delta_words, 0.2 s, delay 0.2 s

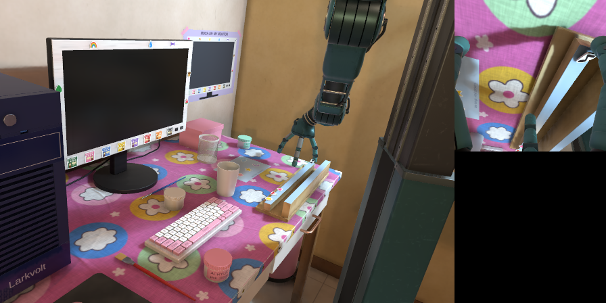R 334 491 1282, -8 99 -6, 69 1 -72, 148, tips 0 -84 152, 73 42 152, -73 42 153. Base. Camera 548, 4 36 93, 99 -11 0

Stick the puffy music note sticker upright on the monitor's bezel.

R right 1 down 7 away 2 tipaway 0t500500500i499499500m500500500 B500500500
